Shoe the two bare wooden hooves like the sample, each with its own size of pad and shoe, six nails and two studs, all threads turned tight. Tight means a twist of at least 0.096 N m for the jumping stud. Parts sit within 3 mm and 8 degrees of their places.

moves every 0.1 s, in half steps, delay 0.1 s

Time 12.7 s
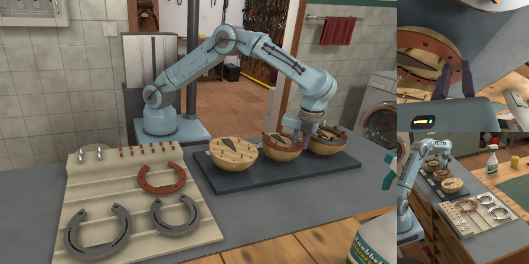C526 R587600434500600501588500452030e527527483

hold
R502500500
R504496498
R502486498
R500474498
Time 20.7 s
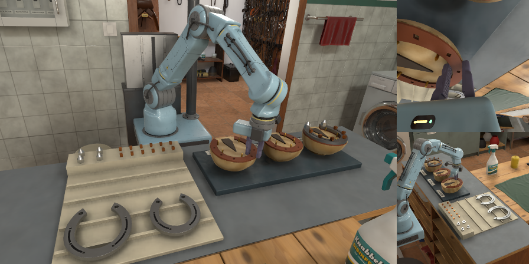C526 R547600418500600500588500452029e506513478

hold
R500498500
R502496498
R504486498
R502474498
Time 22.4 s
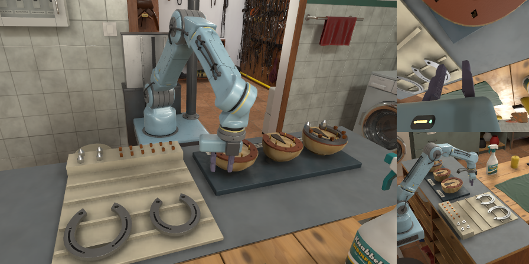C526 R519600392500600500600500509033e489519460

R443528449500464500500
R444528451500466500500
R458526464500474500500
R475522477500486500500
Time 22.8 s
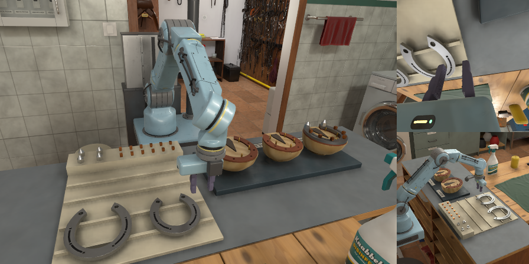C526 R507606381500600500594500534033e483525451

R492514490
R498508498
R498504500498500500500
hold
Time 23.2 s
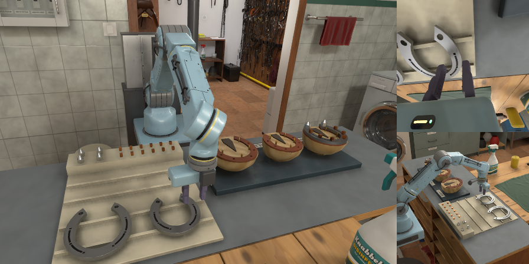C526 R505609379500600500593500537033e482526450

R500500500500500500500
hold
hold
hold
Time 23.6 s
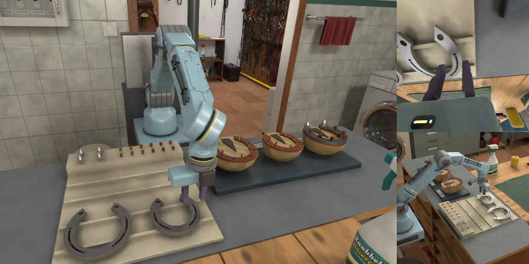C526 R505609379500600500593500538033e482526450

R500516502
R502530502500498500500
R502530502
R500522502
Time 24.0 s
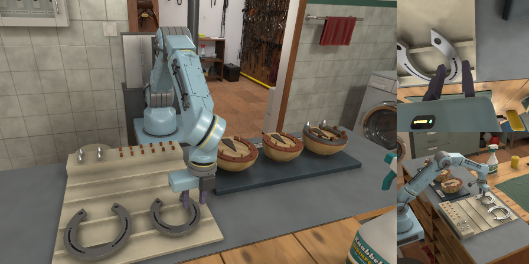C526 R505614379500600500592500538033e482528448

R498518500
R498518500500500500467
R498510500
R496502498
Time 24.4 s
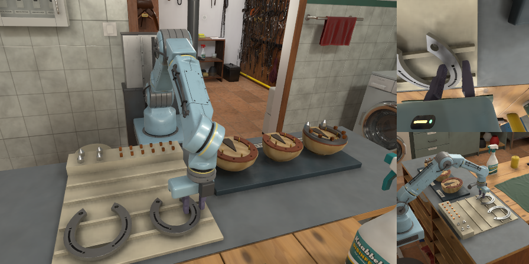C526 R505617379500600500592500538023e482529448

hold
R498500498
hold
hold
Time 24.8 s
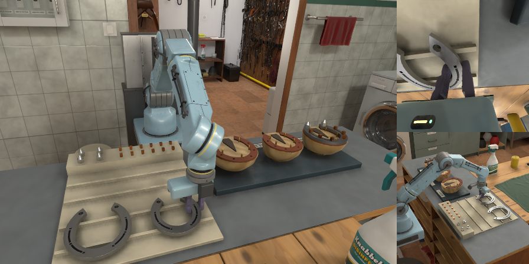C526 R504617379500600500592500538022e482529447

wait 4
R502476502
R506450506
R521428517
R540420532
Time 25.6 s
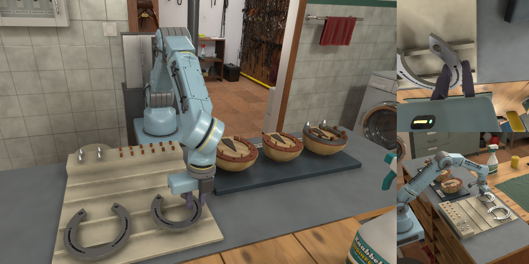C526 R505610380501600500592499538022e482525451

R556426545
R565438553
R571448555
R571450559
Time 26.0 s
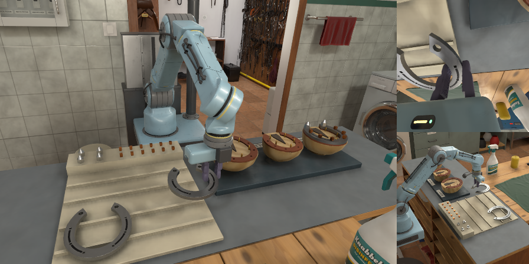C526 R518596390500600500592500538022e488516461

R571456559
R573466561
R577480564
R579492564
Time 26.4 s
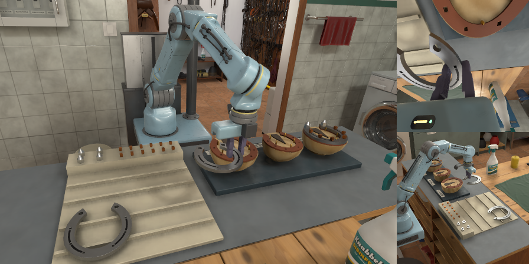C526 R534588404500600500592500538022e494512470

R581496564
R579496566
R577498566
R577498564
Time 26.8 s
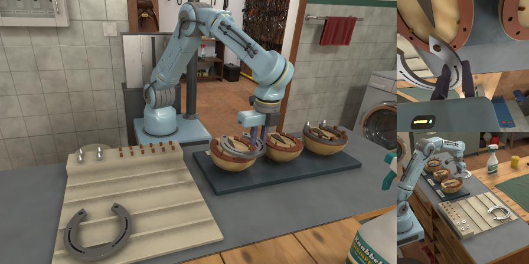C526 R551587419500600500592500538022e501511477

R581498566
R579498564
R581498566
R579498564
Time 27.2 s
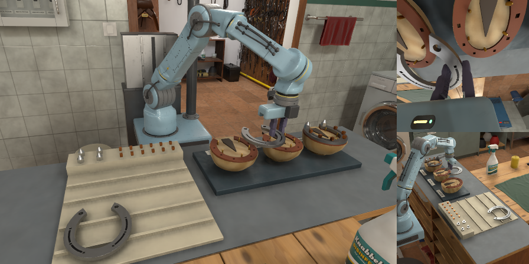C526 R569587433500600501592500538022e510513483

R577498564
R571498559
R548504540
R525510521
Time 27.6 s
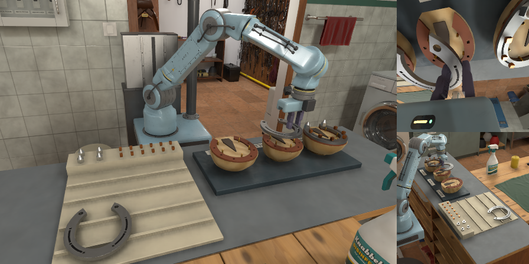C526 R585587447500600501592500538022e518516487

R510508510
R504502506
R500500502
hold
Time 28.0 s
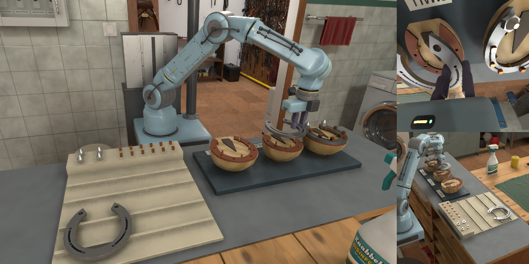C526 R587589449500600501592500538022e519517487

hold
R500498500498500502500
hold
hold
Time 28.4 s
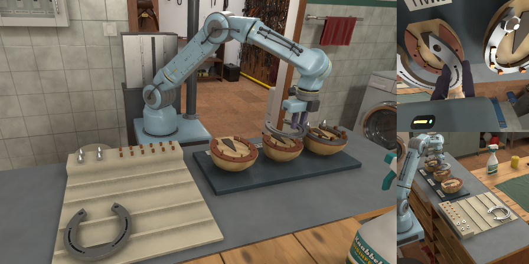C526 R588589449500600500592500538022e520517488

hold
hold
R498514500
R498530498
R498534498
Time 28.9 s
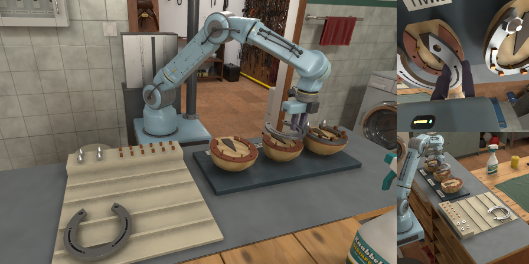C526 R587593449500600500592500539022e520518487

R498526500
R498518500
R500514500
R500512500
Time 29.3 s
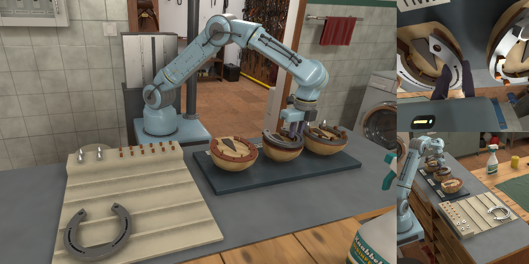C526 R587598449500600500592500538022e521519486

R500512500
hold
hold
R500506500500500500510
R500506500500500500508
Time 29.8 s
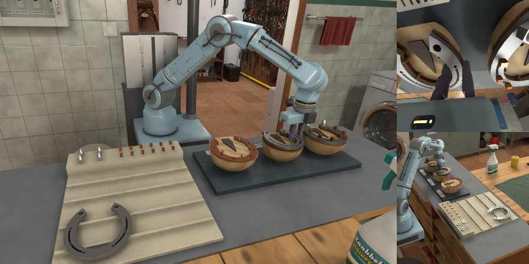C526 R587599449500600500592500538022e521519486

hold
hold
hold
R500496502
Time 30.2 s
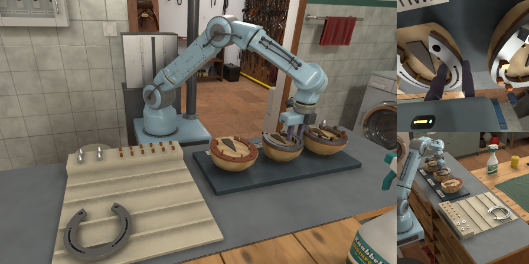C526 R587600449500600500592500538031e522520486

R502492502
R502480502
R498470498
R481470485500502500500
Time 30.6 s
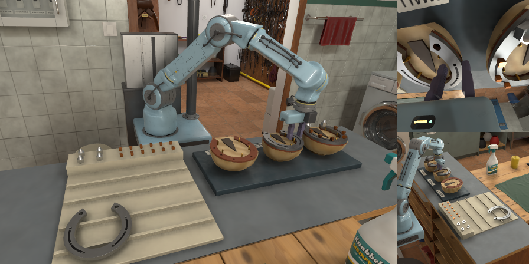C526 R588597449500600500592500538031e521519487

R459480470
R436490455
R419496448
R413500442
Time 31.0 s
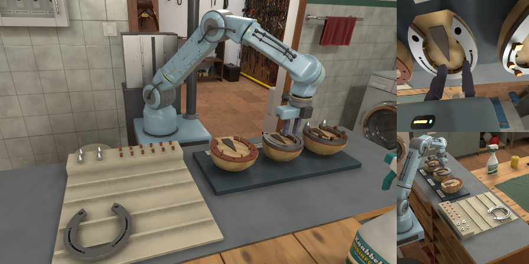C526 R577593441500600500593500538031e513514484

R413500440500502500500
R413500440
R411500440
R411500440500502500500
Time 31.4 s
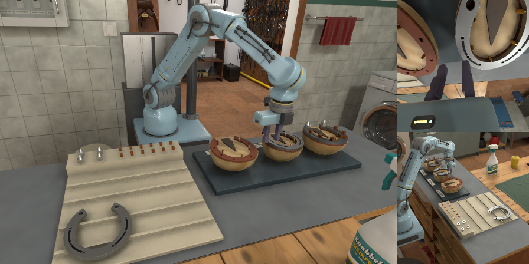C526 R558593428500600500593500537031e502510479

R415500442
R411500440500502502500
R413500442
R413502440500502500500
